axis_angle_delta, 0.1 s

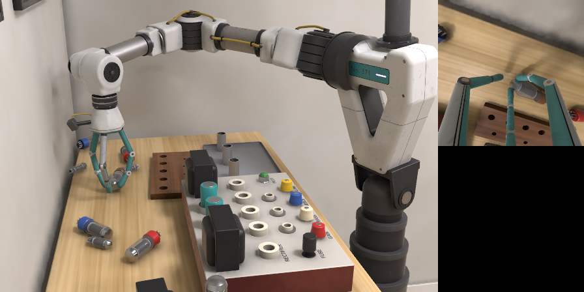R 564 -380 29, 0 0 -100, -53 -85 0, 33, tips 0 -27 199, 19 10 201, -18 9 202. Base. Camera 920 809 570, -46 -82 -34, -87 49 -1

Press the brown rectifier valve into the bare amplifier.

position: 0.0 0.2 0.2; gripper: 1.8; thumb: 0.0 0.0 0.0; index: -0.4 -0.1 -0.1; middle: 0.3 0.0 -0.1
base: 0.0 0.0 0.0
